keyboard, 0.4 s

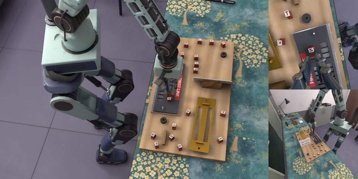R 10 1185 750, 0 100 0, -98 0 20, 13. Camera 1270, -9 84 54, 99 11 0

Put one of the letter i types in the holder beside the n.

> f7 x4
